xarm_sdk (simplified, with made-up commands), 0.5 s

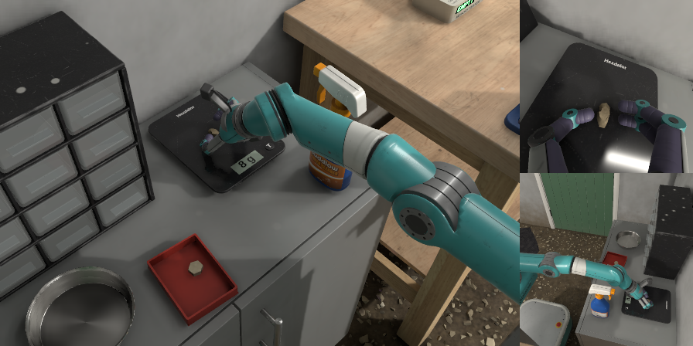R 106 -719 29, 2 -72 -70, -92 -28 26, 27, tips 0 -22 108, 10 20 109, -10 20 109. Camera 533 -153 764, -44 -45 -77, -73 68 2
arm.set_servo_cartesian([105.6, -718.9, 29.0, 159.8, -41.9, -59.2])
arm.set_gripper_position(217)
arm.move_thumb(0.0, -21.5, 108.0)
arm.move_index(9.7, 19.7, 108.8)
arm.move_middle(-9.7, 20.1, 109.0)

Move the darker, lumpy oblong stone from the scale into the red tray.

arm.set_servo_cartesian([105.8, -719.1, 23.5, 159.6, -41.9, -59.0])
arm.set_gripper_position(138)
arm.move_thumb(0.0, -14.8, 107.9)
arm.move_index(9.7, 15.7, 108.8)
arm.move_middle(-9.7, 15.6, 109.0)
